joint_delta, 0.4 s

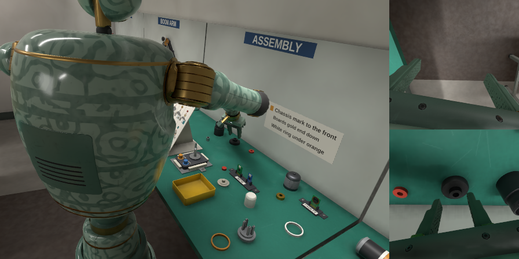R joints 72 38 -88 63 76 -69 81, 627 -345 59, 36 -17 -92, 43 90 0, 44. L joints 71 76 -74 112 114 -103 91, 401 400 180, 0 1 -100, -42 91 1, 110. Torso joints 372. Base. Camera -535 -384 623, 88 19 -44, 25 -97 8

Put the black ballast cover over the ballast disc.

R497494499493492506503500 L500500500499500500499500 B500500500
